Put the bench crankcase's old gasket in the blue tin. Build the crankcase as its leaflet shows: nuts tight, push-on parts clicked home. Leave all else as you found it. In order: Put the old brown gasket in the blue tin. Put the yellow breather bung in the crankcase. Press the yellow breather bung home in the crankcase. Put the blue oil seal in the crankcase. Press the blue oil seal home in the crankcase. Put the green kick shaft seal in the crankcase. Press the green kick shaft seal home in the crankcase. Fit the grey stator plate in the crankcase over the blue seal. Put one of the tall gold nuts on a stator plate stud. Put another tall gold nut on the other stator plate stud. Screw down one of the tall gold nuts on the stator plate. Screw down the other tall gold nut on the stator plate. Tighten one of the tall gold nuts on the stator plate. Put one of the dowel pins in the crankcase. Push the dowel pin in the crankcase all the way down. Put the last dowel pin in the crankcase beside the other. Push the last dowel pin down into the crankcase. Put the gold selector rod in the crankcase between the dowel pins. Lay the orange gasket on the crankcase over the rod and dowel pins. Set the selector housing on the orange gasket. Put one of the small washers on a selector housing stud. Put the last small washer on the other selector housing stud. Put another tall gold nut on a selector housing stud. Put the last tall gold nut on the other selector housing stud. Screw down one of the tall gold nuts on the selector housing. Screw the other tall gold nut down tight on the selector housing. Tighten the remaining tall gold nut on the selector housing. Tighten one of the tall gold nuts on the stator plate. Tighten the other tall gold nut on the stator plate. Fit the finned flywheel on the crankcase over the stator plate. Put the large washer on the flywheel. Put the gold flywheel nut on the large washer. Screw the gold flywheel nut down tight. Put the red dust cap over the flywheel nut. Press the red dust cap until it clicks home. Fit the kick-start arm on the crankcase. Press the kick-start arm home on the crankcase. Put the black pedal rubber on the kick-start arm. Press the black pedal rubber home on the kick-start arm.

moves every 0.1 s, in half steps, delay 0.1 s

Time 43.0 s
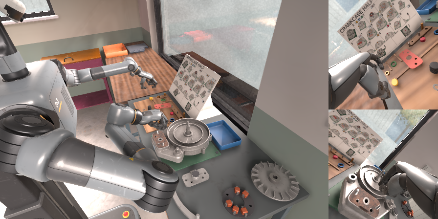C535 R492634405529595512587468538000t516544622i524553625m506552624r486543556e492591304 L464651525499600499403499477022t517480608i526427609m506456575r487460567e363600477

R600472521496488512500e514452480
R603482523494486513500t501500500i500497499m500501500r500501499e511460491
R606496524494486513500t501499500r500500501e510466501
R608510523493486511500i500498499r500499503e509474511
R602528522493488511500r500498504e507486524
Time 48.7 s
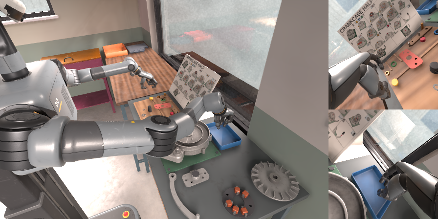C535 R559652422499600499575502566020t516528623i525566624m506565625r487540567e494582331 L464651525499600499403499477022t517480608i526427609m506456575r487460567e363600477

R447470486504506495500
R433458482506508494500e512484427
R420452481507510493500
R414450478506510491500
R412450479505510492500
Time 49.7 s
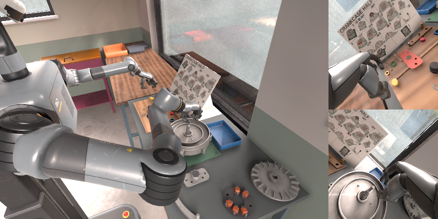C535 R517633411515598509585483550026t516526623i525568624m506568625r487540567e495583302 L464651525499600499403499477022t517480608i526427609m506456575r487460567e363600477

R401514476504512488500e489536502
R399518477503512489500e488542512
R399520477504512491500e486544520
R400520479504512491500e485546528
R408518479503510489500e483546534
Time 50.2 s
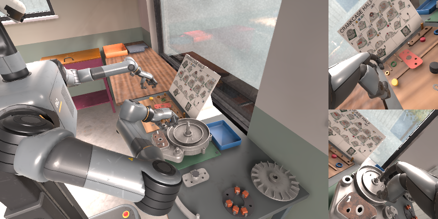C535 R491637404526596512587471539026t516526623i525568624m506568625r487540567e491594305 L464651525499600499403499477022t517480608i526427609m506456575r487460567e363600477

R421516483502510492500e482542532
R441516487501508494500e483534529
R463520492500504496500
R481522495
R493518497
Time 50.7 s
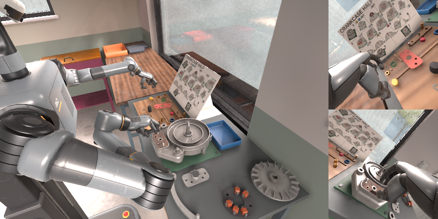C535 R474641400534593512588464532026t516526623i525568624m506568625r487540567e487602311 L464651525499600499403499477022t517480608i526427609m506456575r487460567e363600477

R499514498
hold
hold
hold
R503508501
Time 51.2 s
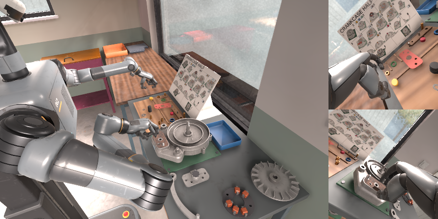C535 R474643400533594512588465532026t516526623i525568624m506568625r487540567e487603311 L464651525499600499403499477022t517480608i526427609m506456575r487460567e363600477

R507518503
R511524503
R511528503500502500500
R508524502
R506516501e502498503
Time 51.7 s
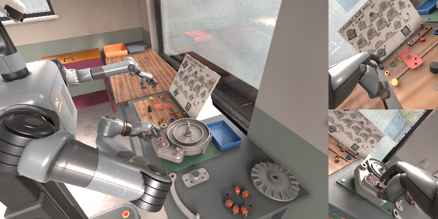C535 R476649401533594512588465532026t516526623i525568624m506568625r487540567e486604311 L464651525499600499403499477022t517480608i526427609m506456575r487460567e363600477

R506510501
R504508500
R502504499
hold
hold
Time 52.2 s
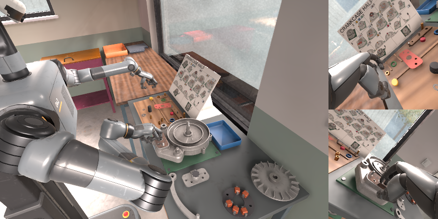C535 R477651401533594512588465532026t516526623i525568624m506568625r487540567e486604311 L464651525499600499403499477022t517480608i526427609m506456575r487460567e363600477

Rt500505500i500496500m500495500
hold
Rm500495500
Rt500504500i500496500m500495500
Rt500504500i500496500m500495500
Ri500496500m500495500
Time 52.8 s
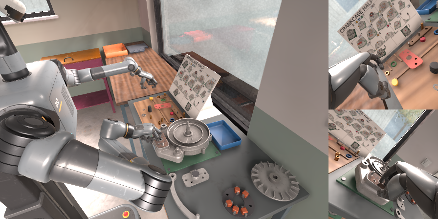C535 R477651401533594512588465532015t516531623i525563624m506561625r487540567e486604311 L464651525499600499403499477022t517480608i526427609m506456575r487460567e363600477

Rt500504500i500496500m500495500
Rt500504500i500496500m500495500
R500500500t500504500i500496500m500495500
Rt500504500i500495500m500495500
Rt500504500i500495500m500500499
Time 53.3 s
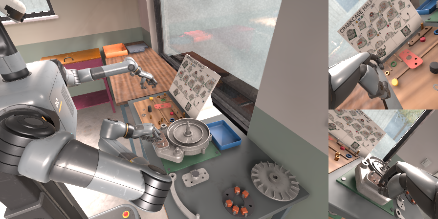C535 R477651401533594512588465531003t517537623i524557625m506555625r487540567e486604311 L464651525499600499403499477022t517480608i526427609m506456575r487460567e363600477

R500500500499500498500t500504500i500495500
Rt500502500i500498500m500497499
Rt501507497i500496498m500493498r500500499
Rt502514494i499493496m500490496r500500497
Rt503519491i499490495m500488494
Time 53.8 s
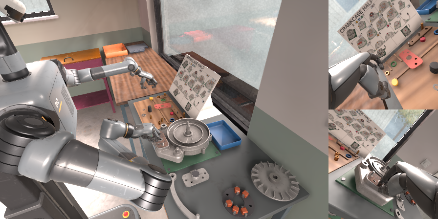C535 R477651401534593511588464532000t517540623i524554625m506554625r487540566e486604311 L464651525499600499403499477022t517480608i526427609m506456575r487460567e363600477

Rr500500497
Rr500500497
Rt502518493r500500497
R499498498r500500497
R499494498r500500497
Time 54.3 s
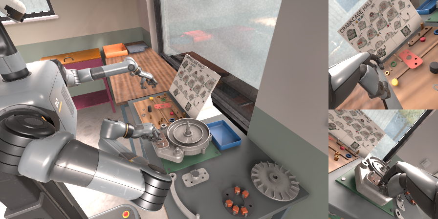C535 R477651401534593511588464532000t516541623i524553624m506553624r487540561e486604311 L464651525499600499403499477022t517480608i526427609m506456575r487460567e363600477

R499490498
R500486500503500501500r500501498
R502486499
R502484499
R503484501r500501499
